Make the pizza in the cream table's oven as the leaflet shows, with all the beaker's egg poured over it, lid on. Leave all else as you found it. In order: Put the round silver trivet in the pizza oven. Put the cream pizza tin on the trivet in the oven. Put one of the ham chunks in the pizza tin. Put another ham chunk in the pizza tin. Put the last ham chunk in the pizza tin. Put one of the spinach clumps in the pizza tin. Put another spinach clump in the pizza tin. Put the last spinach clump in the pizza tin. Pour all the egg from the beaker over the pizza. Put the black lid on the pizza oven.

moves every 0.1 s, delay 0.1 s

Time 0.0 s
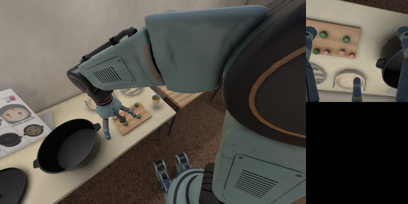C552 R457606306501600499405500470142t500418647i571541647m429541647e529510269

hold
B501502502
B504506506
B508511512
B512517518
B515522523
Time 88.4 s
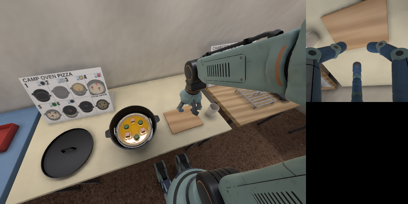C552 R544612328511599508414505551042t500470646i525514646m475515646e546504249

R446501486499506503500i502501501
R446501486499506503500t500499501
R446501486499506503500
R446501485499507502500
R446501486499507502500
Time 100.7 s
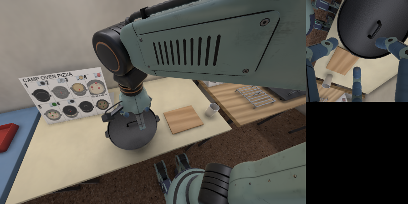C552 R485584298500600500466500594074t500455646i539522646m461522647e557505252

done
